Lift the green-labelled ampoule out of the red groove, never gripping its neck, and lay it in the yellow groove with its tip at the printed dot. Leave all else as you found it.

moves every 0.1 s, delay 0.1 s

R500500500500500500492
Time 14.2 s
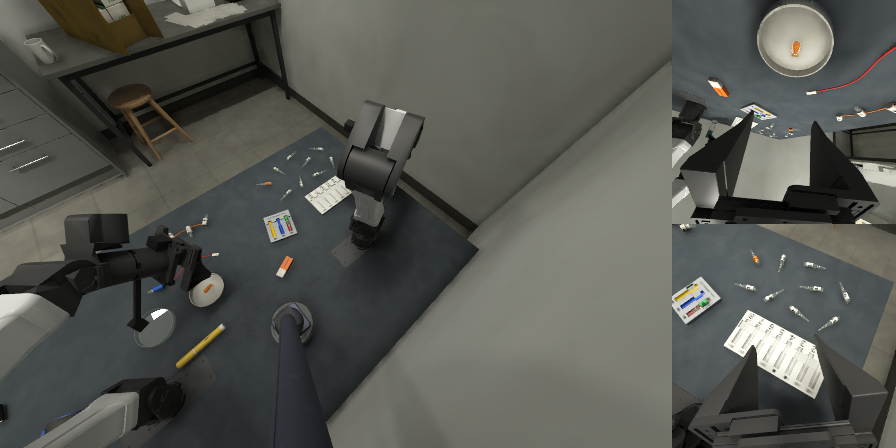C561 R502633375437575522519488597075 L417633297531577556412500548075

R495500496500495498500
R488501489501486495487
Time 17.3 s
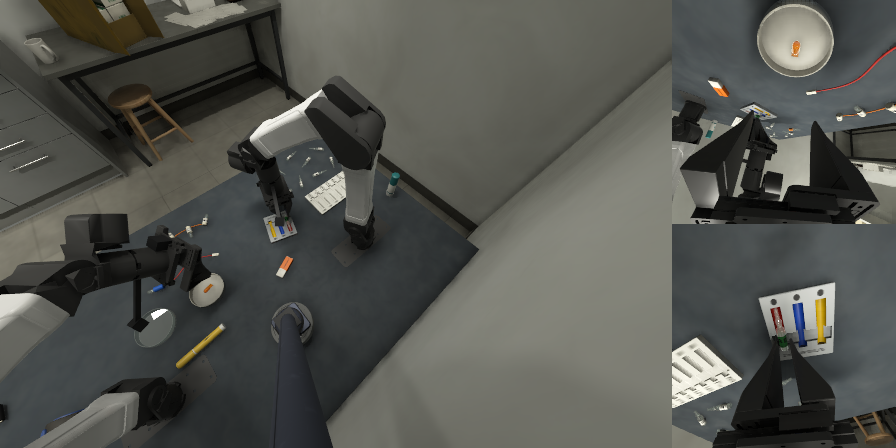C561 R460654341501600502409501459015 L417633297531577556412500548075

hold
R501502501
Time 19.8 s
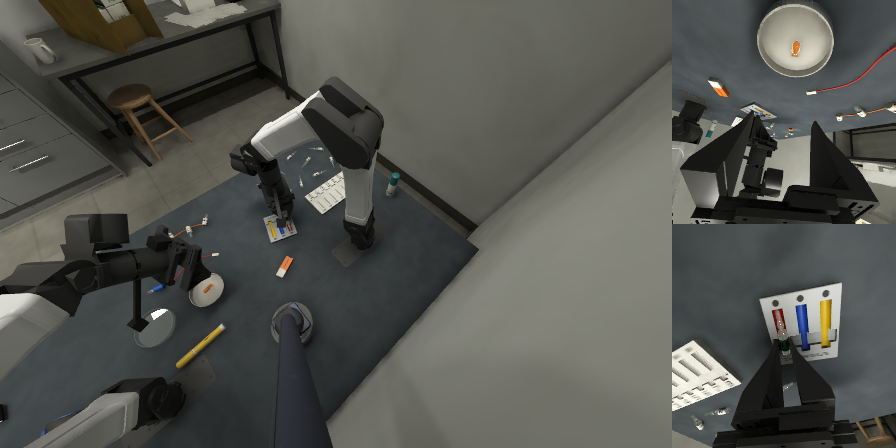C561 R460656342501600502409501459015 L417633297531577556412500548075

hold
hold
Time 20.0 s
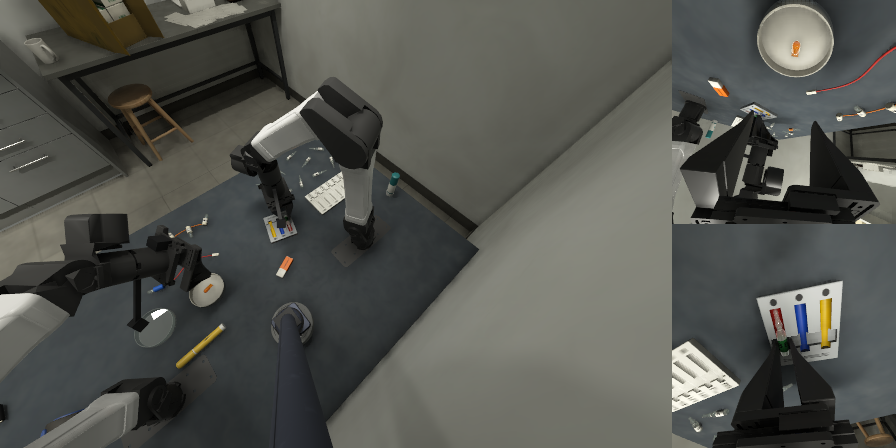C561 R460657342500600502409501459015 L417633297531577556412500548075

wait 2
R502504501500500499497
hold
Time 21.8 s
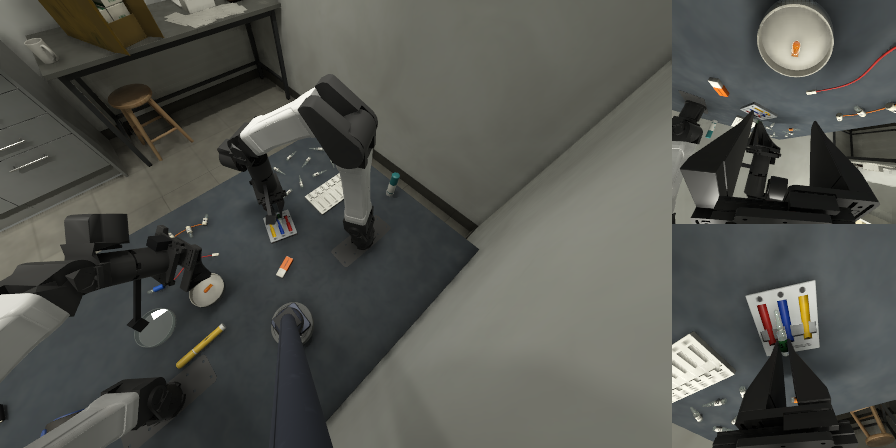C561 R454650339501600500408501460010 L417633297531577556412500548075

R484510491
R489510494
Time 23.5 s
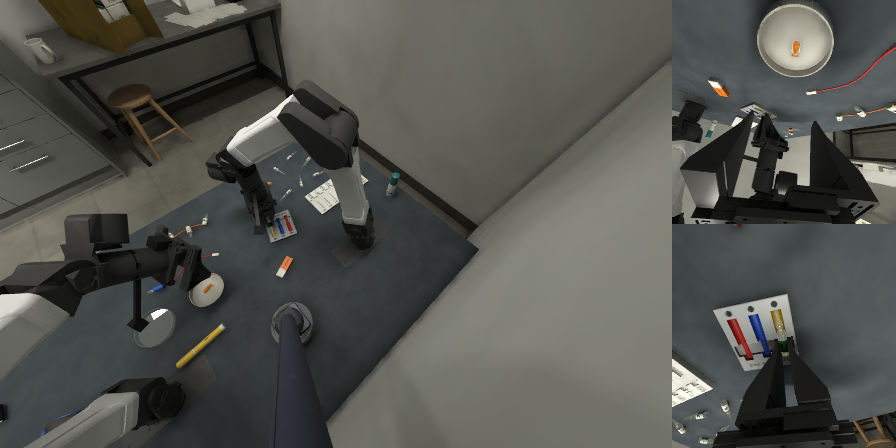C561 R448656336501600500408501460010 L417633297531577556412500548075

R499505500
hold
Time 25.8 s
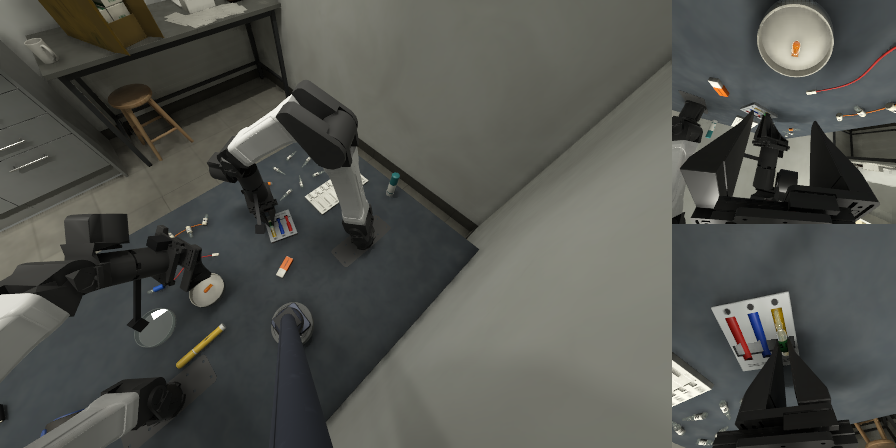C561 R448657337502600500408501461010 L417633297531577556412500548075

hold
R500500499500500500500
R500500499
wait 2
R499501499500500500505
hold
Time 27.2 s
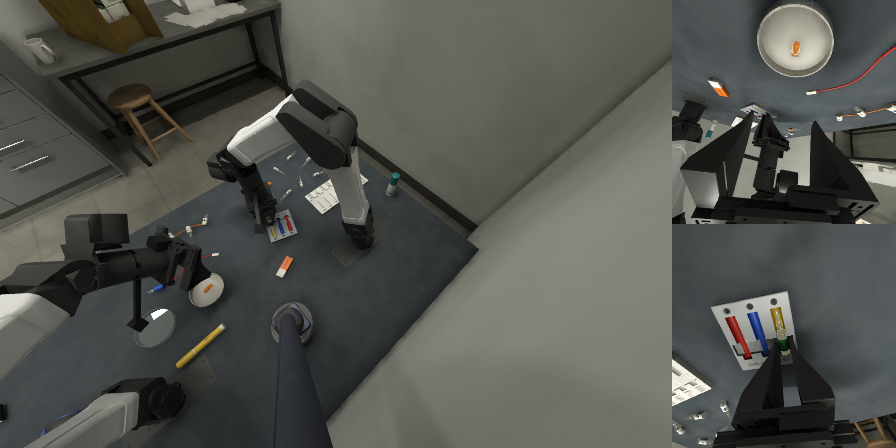C561 R449655337502600499408502461015 L417633297531577556412500548075

R499463500
R500459501500500501528
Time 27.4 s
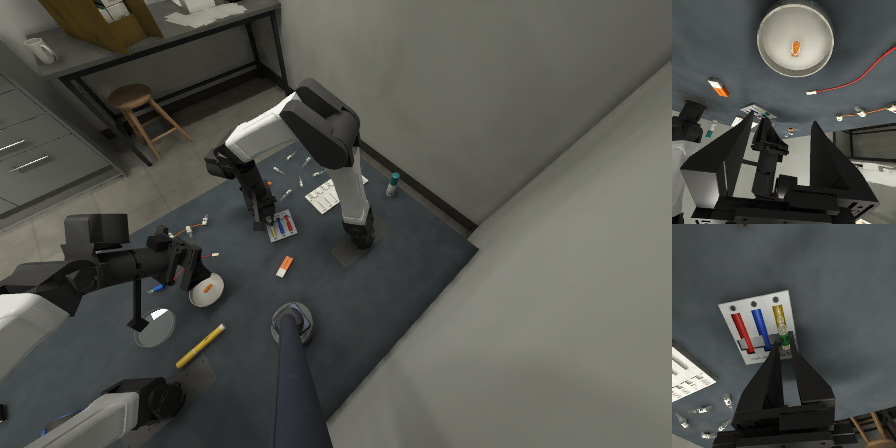C561 R449651337502600499408502461017 L417633297531577556412500548075

R500466502
R500476501
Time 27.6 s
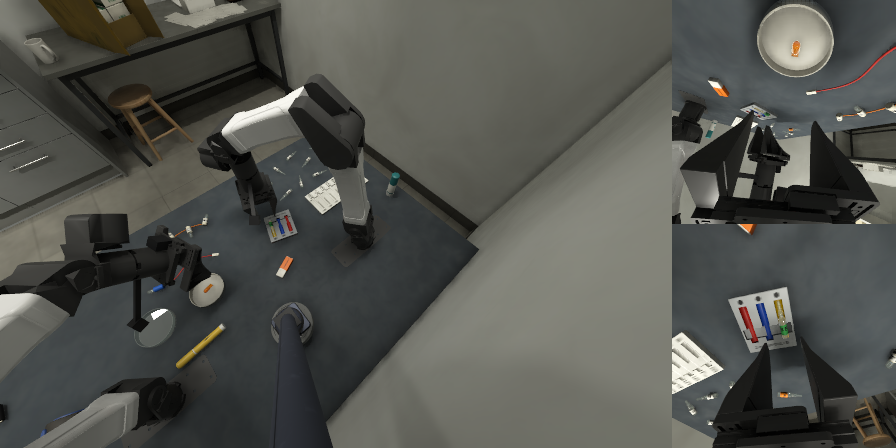C561 R448642337501600500408501461045 L417633297531577556412500548075

hold
hold
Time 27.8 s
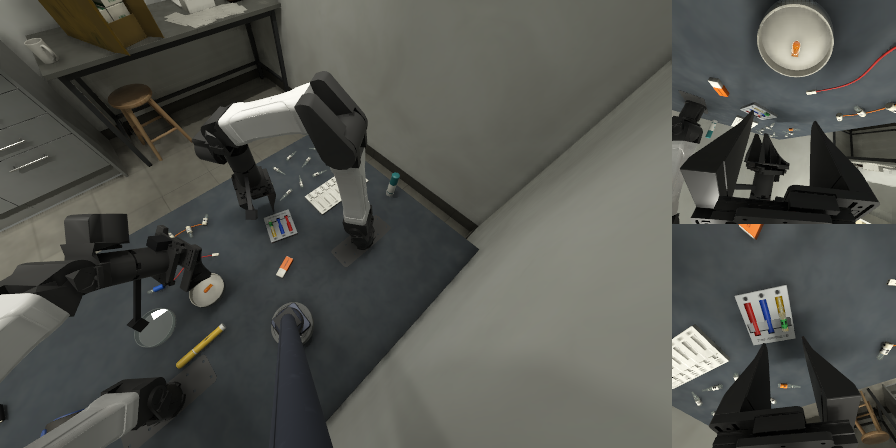C561 R448639337502600500408501460045 L417633297531577556412500548075

R500497500
hold
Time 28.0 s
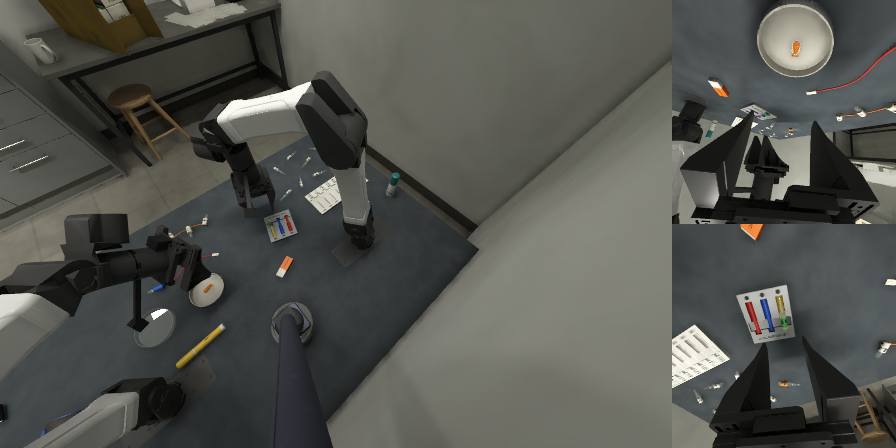C561 R448638337502600500408502461045 L417633297531577556412500548075

hold
hold
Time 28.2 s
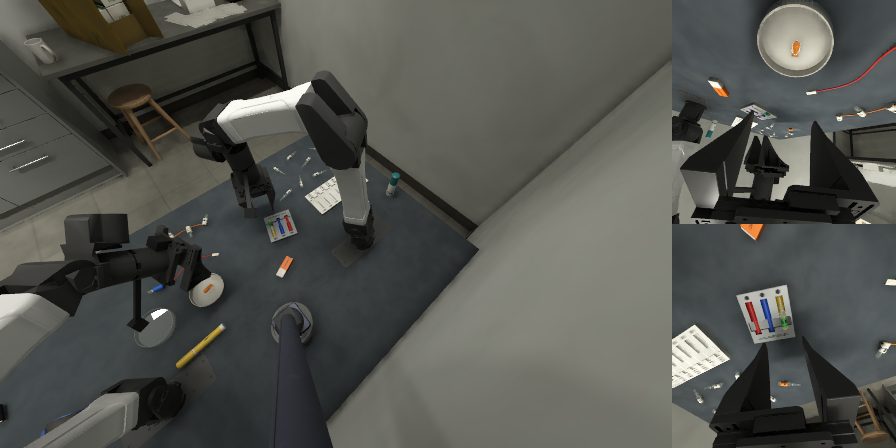C561 R448638337502600500408502460045 L417633297531577556412500548075

hold
hold
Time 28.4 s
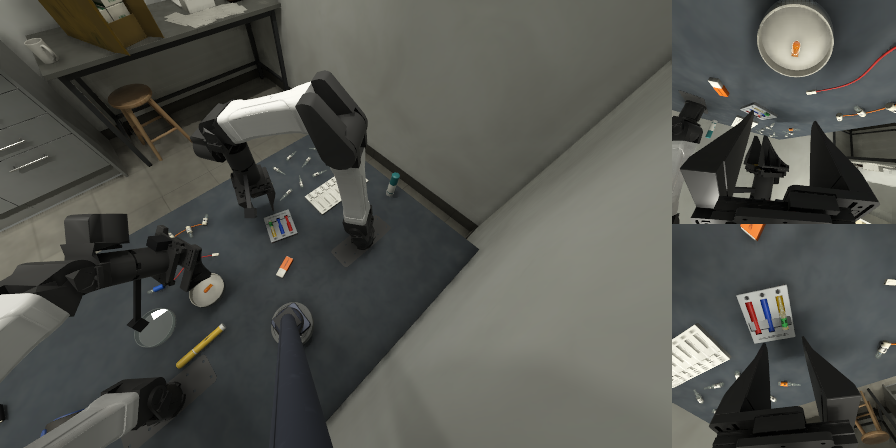C561 R448638337502600500408502460045 L417633297531577556412500548075

hold
hold
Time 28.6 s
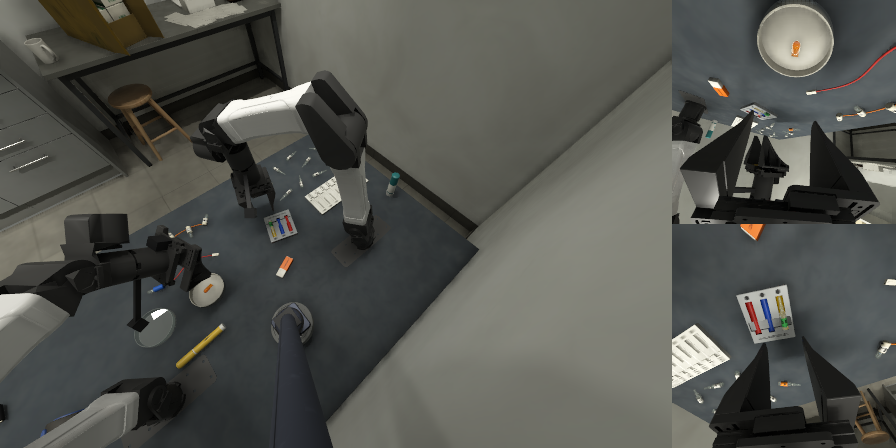C561 R448638337502600500408502460045 L417633297531577556412500548075

done
